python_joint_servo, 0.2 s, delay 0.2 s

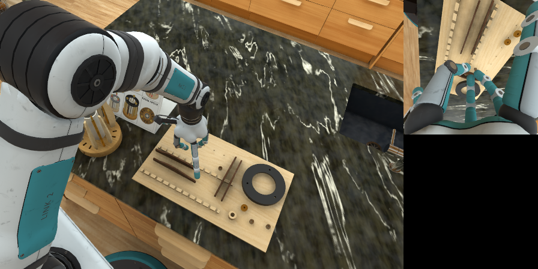R joints -9 32 110 -1 38 29, 557 79 199, 0 -1 -100, 95 -32 1, 13, tips 0 -14 146, 113 -37 129, 9 12 147, -9 12 146, -113 -37 129. Torso joints 913. Base. Camera 205 -214 954, 45 32 -83, 66 -75 7
arm.servo_j([-0.160, 0.566, 1.917, -0.015, 0.656, 0.501])
arm.gripper.move(0.013)
arm.move_thumb(0.000, -0.014, 0.146)
arm.move_index(0.113, -0.037, 0.129)
arm.move_middle(0.009, 0.012, 0.147)
arm.move_ring(-0.009, 0.012, 0.146)
arm.move_little(-0.113, -0.037, 0.129)
torso.move(0.913)
base.move(0.000, 0.000, 0.000)

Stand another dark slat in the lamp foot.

arm.servo_j([-0.106, 0.744, 1.944, -0.013, 0.441, 0.029])
arm.move_thumb(0.000, -0.013, 0.146)
arm.move_index(0.113, -0.036, 0.129)
arm.move_middle(0.008, 0.012, 0.147)
